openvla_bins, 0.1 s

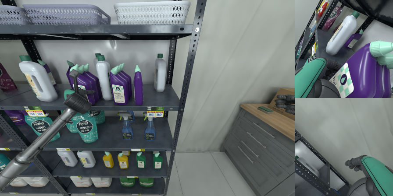R 400 26 275, -78 -4 62, 59 -38 71, 96, tips 16 -18 120, 21 110 122, 4 111 123, -12 112 119, -28 109 99. L -342 -36 527, 0 -21 98, 100 1 0, 79, tips 13 1 126, 20 -93 126, 3 -94 125, -13 -95 121, -28 -94 107. Base. Camera 300, 0 -89 -46

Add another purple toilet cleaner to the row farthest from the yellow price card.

128 128 128 128 128 128 255 128 128 128 128 128 128 128 128 128 128 128 128 128 128 128 128 126 133 128 128 128 170 128 128 128 128 128 128 128 128 128 128 128 128 128 128 128 128 128 128
